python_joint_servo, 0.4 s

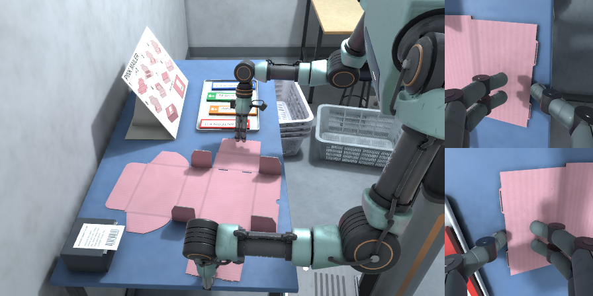R joints 5 16 83 34 -89 -92, 440 -270 29, 0 31 -95, 1 95 31, 26, tips 0 -22 146, 12 20 147, -12 21 147. L joints 5 17 82 35 -89 -93, 443 277 29, 0 -31 -95, 0 95 -31, 25, tips 0 22 145, 12 -21 147, -12 -21 147. Torso joints 828. Base. Camera 312 783 877, 14 -75 -65, -99 -17 -2
right.servo_j([0.079, 0.275, 1.455, 0.590, -1.546, -1.603])
right.gripper.move(0.026)
right.move_thumb(0.000, -0.022, 0.146)
right.move_index(0.012, 0.020, 0.147)
right.move_middle(-0.012, 0.021, 0.147)
left.servo_j([0.093, 0.289, 1.433, 0.603, -1.545, -1.626])
left.gripper.move(0.025)
left.move_thumb(0.000, 0.022, 0.145)
left.move_index(0.012, -0.021, 0.147)
left.move_middle(-0.012, -0.021, 0.147)
torso.move(0.828)
base.move(0.000, 0.000, 0.000)

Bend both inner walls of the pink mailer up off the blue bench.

right.servo_j([0.081, 0.249, 1.435, 0.564, -1.529, -1.610])
right.gripper.move(0.025)
left.servo_j([0.095, 0.263, 1.413, 0.577, -1.529, -1.633])
left.gripper.move(0.026)
